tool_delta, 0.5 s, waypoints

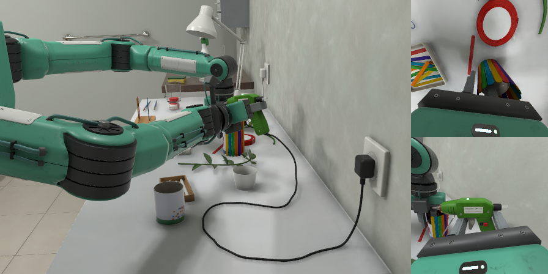R 116 257 1041, 69 3 72, 68 -37 -64, 55. L 45 380 1211, 0 100 0, 91 0 -41, 20. Base. Camera 438, -1 30 95, 100 4 0

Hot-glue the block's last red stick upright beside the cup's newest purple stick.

R500500500500500500499 L500499437500500498500 B500500500
